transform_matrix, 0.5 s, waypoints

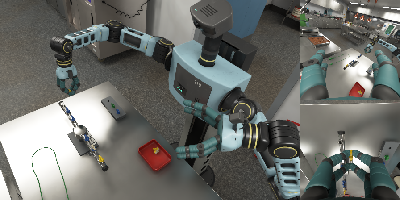R 510 -369 1011, 10 14 -98, -99 -2 -11, 0, tips 19 -5 130, 19 12 130, -19 5 130, -19 -5 130. L 413 231 1291, 60 -78 -19, -74 -63 24, 112, tips 19 66 131, 19 -66 131, -19 -66 131, -19 66 131. Base. Camera 723 439 1738, -47 -53 -70, -79 61 6
right matrix: 0.034 -0.994 0.105 0.510 -0.989 -0.019 0.143 -0.369 -0.140 -0.108 -0.984 1.011; gripper: 0.000; thumb: 0.019 -0.005 0.130; index: 0.019 0.012 0.130; middle: -0.019 0.005 0.130; ring: -0.019 -0.005 0.130
left matrix: 0.303 -0.739 0.602 0.413 0.000 -0.631 -0.775 0.231 0.953 0.235 -0.191 1.291; gripper: 0.112; thumb: 0.019 0.066 0.131; index: 0.019 -0.066 0.131; middle: -0.019 -0.066 0.131; ring: -0.019 0.066 0.131
base: 0.000 0.000 0.000

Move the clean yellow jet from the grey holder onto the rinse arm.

right matrix: 0.034 -0.999 -0.011 0.557 -0.952 -0.035 0.304 -0.377 -0.304 0.000 -0.953 0.980; thumb: 0.019 0.006 0.124; index: 0.019 -0.006 0.122; middle: -0.019 -0.013 0.120; ring: -0.019 0.012 0.120
left matrix: 0.303 -0.740 0.600 0.414 0.000 -0.630 -0.777 0.231 0.953 0.235 -0.191 1.291
